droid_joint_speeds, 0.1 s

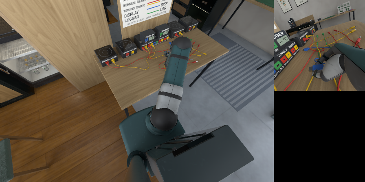R joints 40 66 89 -40 72, 642 -432 837, 86 3 -50, 2 -100 -2, 4, tips 14 33 124, 18 60 126, 6 45 63. Torso joints 646. Base. Head -22 62. Camera -1 148 1579, 43 -18 -88, -38 -93 0

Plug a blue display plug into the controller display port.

[-0.23, -0.53, 0.29, 0.76, 0.38, 1.00, 0.000, 0.000, 0.000, 0.000, 0.000, 0.000, 0.000, 0.000, 0.000, 0.000, 0.000, 0.000, 0.00, 0.00, 0.00]
